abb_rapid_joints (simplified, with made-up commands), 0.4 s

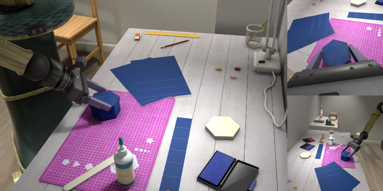R joints 39 77 40 131 -35 -15 113, 426 146 734, 18 73 -66, 97 -24 1, 84. Torso joints 642. Camera 1182 -91 1311, -72 36 -59, 48 88 -6
MoveAbsJ [39.4,76.5,40.4,130.5,-35.2,-15.2,112.8], v10, fine, tool0;
g_MoveTo 83.6;
Set_torso [642.3];

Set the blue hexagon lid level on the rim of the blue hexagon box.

MoveAbsJ [39.8,78.2,40.3,129.8,-36.2,-15.5,112.1], v20, fine, tool0;
g_MoveTo 83.0;
